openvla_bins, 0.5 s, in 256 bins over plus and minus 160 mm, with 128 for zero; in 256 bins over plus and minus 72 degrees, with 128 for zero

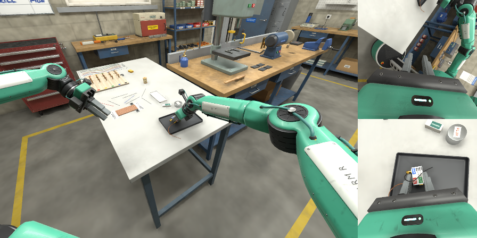R -11 -6 837, -44 33 83, 70 -46 55, 31. L -287 -17 576, 73 63 26, 64 -50 -59, 27. Camera 563, 0 -77 -63

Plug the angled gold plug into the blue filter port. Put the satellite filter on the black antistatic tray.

129 130 135 128 128 128 0 128 128 128 128 128 128 63
